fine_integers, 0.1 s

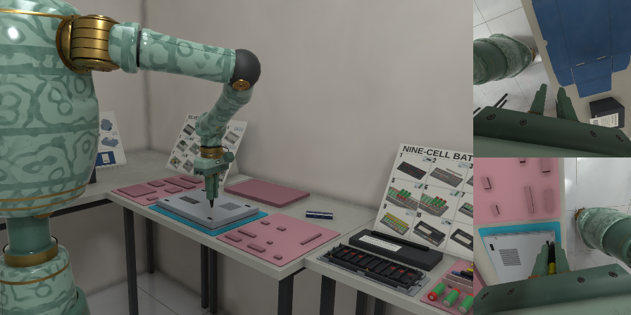R 387 -319 121, 1 -2 -100, -98 19 -1, 12. L 264 386 199, 1 0 -100, 76 64 1, 22. Base. Camera -633 -884 506, 88 42 -22, 43 -90 1
38729,-31908,12095,19907,-24240,295,1211,26426,38638,19916,13211,28439,59,2221,0,0,0

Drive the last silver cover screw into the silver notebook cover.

38882,-31960,12159,25622,-18178,301,44,26452,38636,19921,13211,28438,61,2221,-6,4,1
